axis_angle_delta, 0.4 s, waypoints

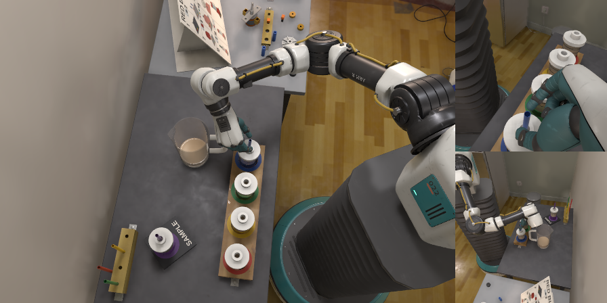R 295 -361 176, -48 15 -87, 31 95 0, 14, tips 15 27 124, 15 68 125, 6 43 73, -10 40 66, -21 39 59. Base. Camera 509 39 1275, -12 -33 -93, -94 35 0

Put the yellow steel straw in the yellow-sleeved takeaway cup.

position: 0.5 0.0 4.8; rotation: -0.01 0.00 -1.00 4.5; gripper: 1.4; thumb: 0.0 0.0 0.0; index: 0.0 0.0 0.0; middle: 0.0 0.0 0.0; ring: 0.0 0.0 -0.1; little: 0.0 0.0 0.0
base: 0.0 0.0 0.0
